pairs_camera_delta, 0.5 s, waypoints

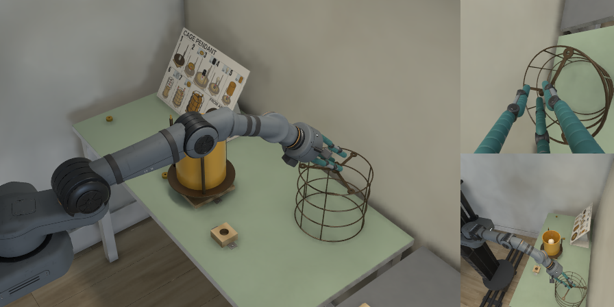R 313 21 1719, 69 30 66, 7 88 -47, 33. Base. Camera 1333, -1 -78 -63

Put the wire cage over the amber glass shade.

position x=+0 y=+7 z=+7 rotation rx=+0.0 ry=+0.0 rz=+0.0 grip=-21
